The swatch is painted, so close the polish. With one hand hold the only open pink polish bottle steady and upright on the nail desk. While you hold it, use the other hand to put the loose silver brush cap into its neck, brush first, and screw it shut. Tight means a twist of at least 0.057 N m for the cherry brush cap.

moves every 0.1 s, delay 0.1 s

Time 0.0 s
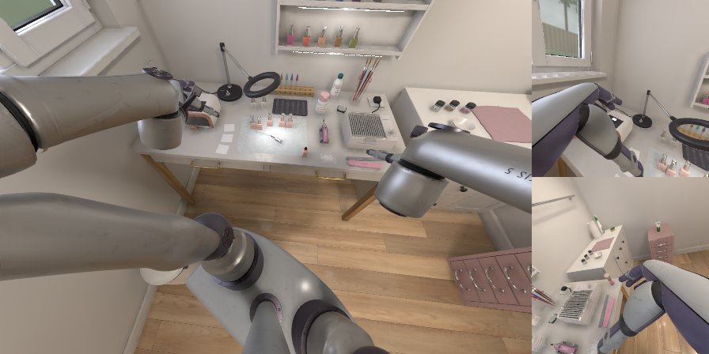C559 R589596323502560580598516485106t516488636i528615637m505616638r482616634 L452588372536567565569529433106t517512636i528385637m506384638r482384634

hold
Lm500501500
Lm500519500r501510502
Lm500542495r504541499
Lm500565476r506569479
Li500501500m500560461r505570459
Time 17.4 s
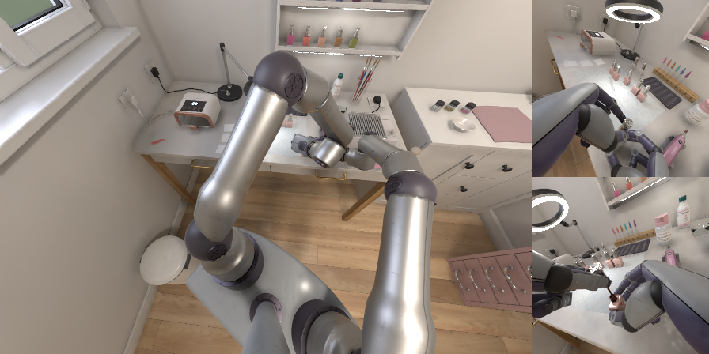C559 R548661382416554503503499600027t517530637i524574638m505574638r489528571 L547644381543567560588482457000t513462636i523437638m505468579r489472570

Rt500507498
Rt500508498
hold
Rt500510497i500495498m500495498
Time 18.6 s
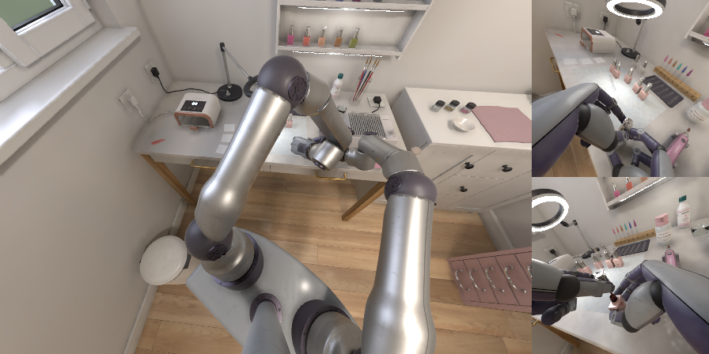C559 R548661382416554503503499600026t516531637i524573638m506573638r489528571 L547648381543567560588482457000t514463636i523437638m506468579r489472570

Rt500511498i500495499m500494498 L499509499
Rt500508498i500497499m500496498 L500507500
Rt500507498 L500506500
Rt500506498i500498499m500497499 L500505500
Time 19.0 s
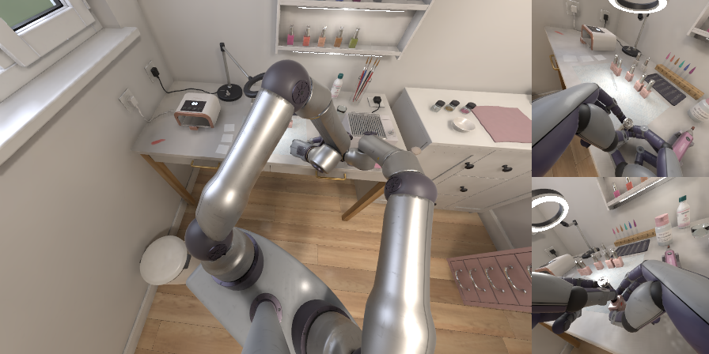C559 R548661382416554503503499600027t516530637i524573638m506574637r489528571 L546652380543567560588482457000t514463636i523437638m505468579r489472570

Ri500497499
Rt500511498i500495499m500495499
Rt501517496i499492498m500492497
Rt501520494i499490497m500490496
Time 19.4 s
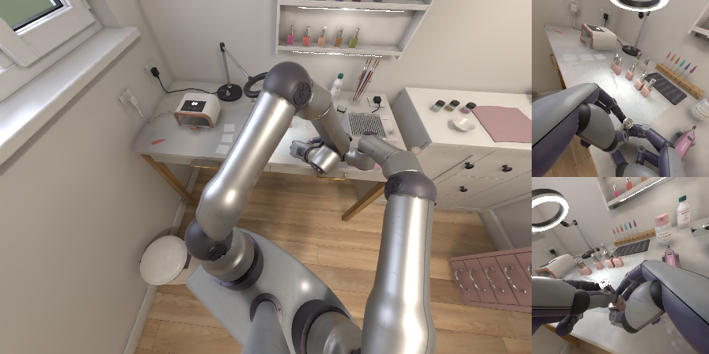C559 R548661382416554503503499600026t516531637i524573638m506574638r489528571 L546653380543567560588482457000t514463636i523437638m506468579r489472570

Rt501518495i499491498
Rt501516496m500491497
Rt501514496i500493498m500492497
Rt500513497m500493498 L500501500
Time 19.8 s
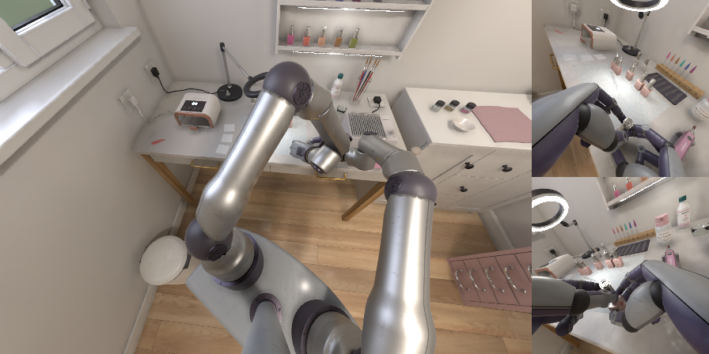C559 R548661382416554503503499600026t516531637i524573638m505573637r489528571 L546653380543567560588482457000t514463636i523437638m506468579r489472570

Rt500512497i500495499m500494498 L500503500
Rt500511497 L500504500
L500503500
Rt500510498 L500502500500504501500
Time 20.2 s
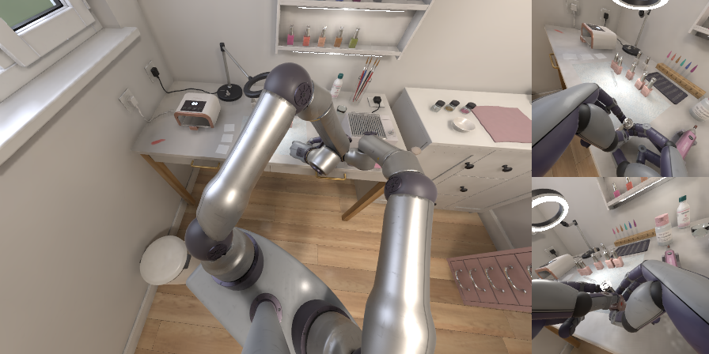C559 R548661382416554503503499600027t516530637i524573638m506573637r489528571 L546654380543567560588482457000t514462636i523437638m505468579r489472570

Rm500495498 L499500501500510501500
Rt500509498i500496499 L498500503500516500500
L498500504501520500500
Rt500508498 L497500504501523500500
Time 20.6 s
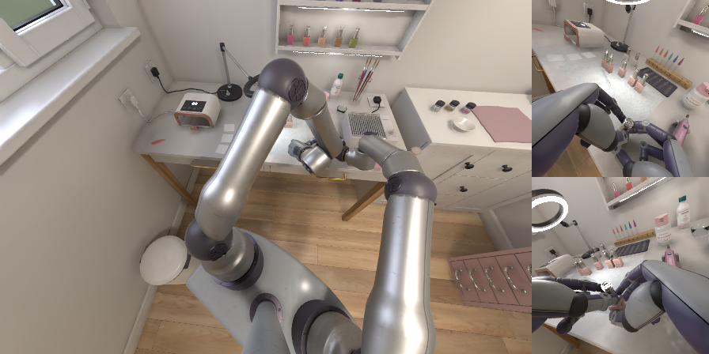C559 R548661382416554503503499600027t516531637i524574638m505574637r489528571 L546654381555568549577483438000t514463636i523437638m506468579r489472570

R500500499 L498500504500524500500
Rt500508498 L498500504500524500500
Rt500509498i500495499m500494498 L498500504501525500500
Rt500510498i500494499 L498500505501524500500t505478493i498521491
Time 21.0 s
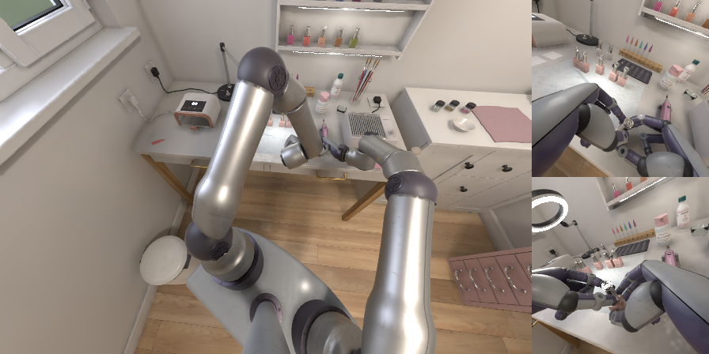C559 R549661382416554503503499600027t516531637i525574638m505574638r489528571 L546654381569567526548483414000t515463637i523437638m505468579r489472570

Rm500493498 L499500505501524500500t505475491i498525489
L499500504500522500500t506471488i498528486
Rt500509498m500494498 L500500504500520500500t506467486i497530484
Rt501508498i500496499m500495498 L500499504501515500500t507464483i497533480
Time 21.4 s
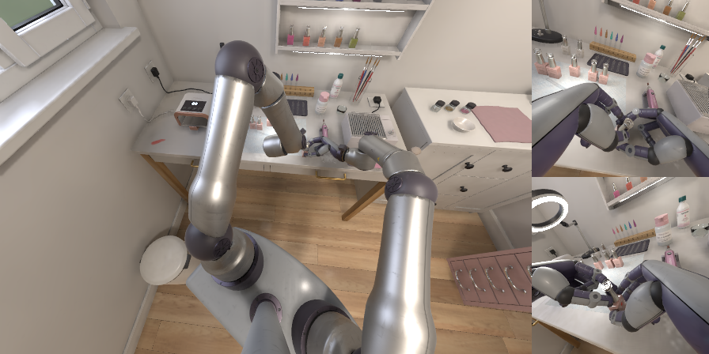C559 R549661382416554503503499600027t516531637i524574638m505574638r489528571 L546654382574568501517482403000t514463636i523438638m505468579r489472570

Rt501506498i500497499 L500500503501510500500t508462482i497535479
Rt501505499m500496499r500500501 L501500502501506500500
Lt509464483
Rt501508498i500495499m500494498r500500502
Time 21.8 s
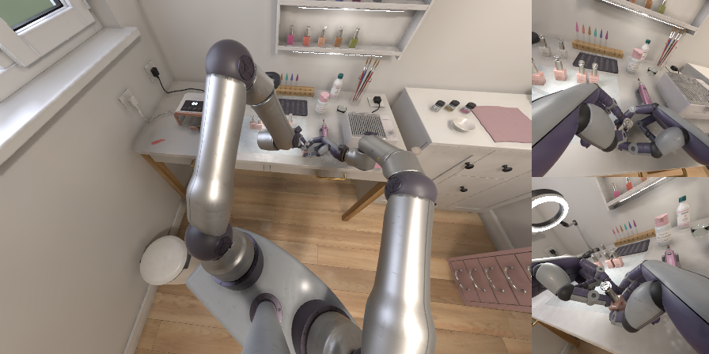C559 R549661382416554503503499600027t516530637i525574638m505574638r489528571 L546654382573568493506483402000t513462636i523438638m506468579r489472570

Rt501511497i500494498m500493497r500501500
Ri500494499r500500499 Lt507470488i497529484
L501500501500496501500t503488497i499512496
Rt502513497i500493499m500491497 L501500501500494502500t500501500i500499500
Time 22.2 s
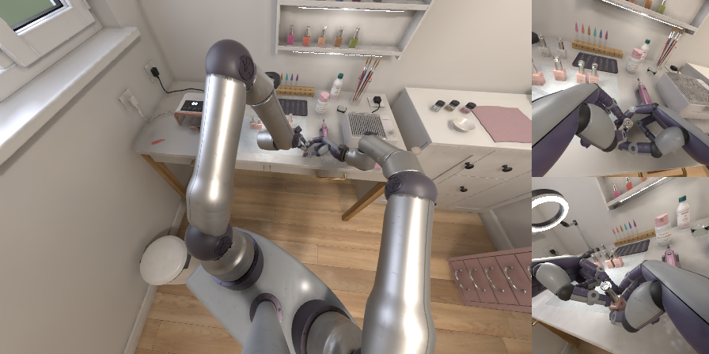C559 R549661382416554503503499600026t516531636i524574638m505574637r489528571 L546654382573568495510482402000t513463636i523437638m505468579r489472570

L501500500500494502500t500501500i500499500
R500500500 L501500499500494502500t500501500i500498500
Rt501512497m500492497 L502499499500489505500t500501500i500498500
Rt501510498i500494499m500493498 L502498498499483508500t501504500i501495500m500500502r500500502
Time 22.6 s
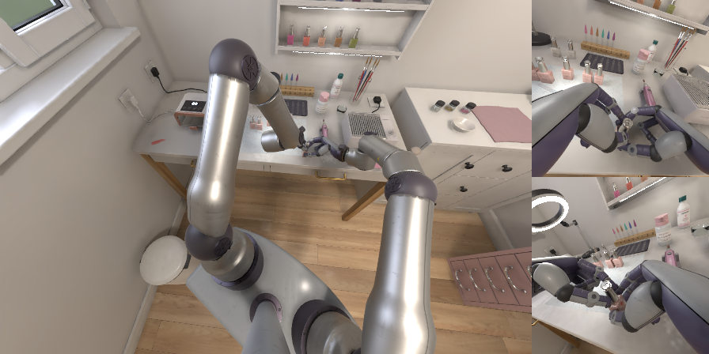C559 R549661382416554503503499600026t517531637i524574638m505574637r489528571 L546654382568573505525483405000t512466637i524435638m505468579r489473570

Rt500509498i500495499m500494498 L503499497497480510500t503508500i501492500m500499509r500499509
Rt500508498 L504499497495478510500t504509500i501493500m500499507r500499510
Rt500508498i500497499m500496498 L504499496494475510500t503506500m500498513r500498510
Rt500506499m500496499 L504498496492473511500t501501500i500498500m500497512r500498509
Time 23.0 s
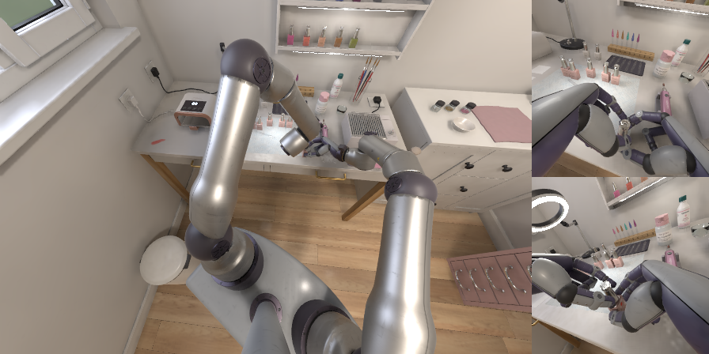C559 R548661382416554503503499600027t517530637i524573638m506573637r489528571 L546653382555582520554484418010t516474637i524427638m505467587r489471580

Rt500506499i500498499m500497499r500500501 L505498497489470512500r500498507
Rt500507498i500497499 L505499498486465511500t500498500m500498506r500499505
Rt500509498m500496498 L505499498484463510500
Ri500496499m500495498 L505499499481461508500
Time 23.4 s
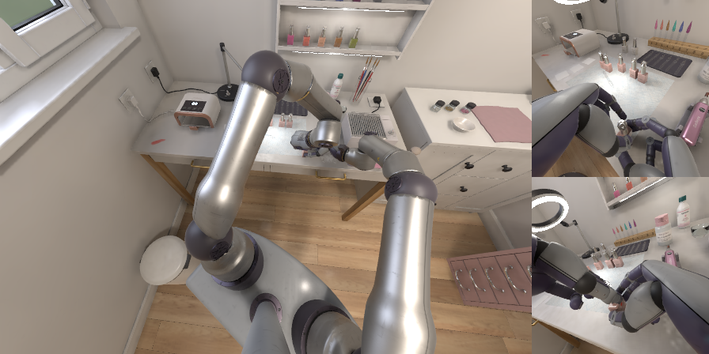C559 R549661382416554503503499600027t517530637i524574638m505574637r489528571 L547653381524594523593484466011t516472637i524426638m505464598r489470587

Rt501512498i500495499m500493498r500500499 L504500500482461504500m500499501
Rt501514497i500493499m500492498 L504501500487460501500
L503500499493459500500
Rt501511497i500495499m500494498 L503500499497457499500
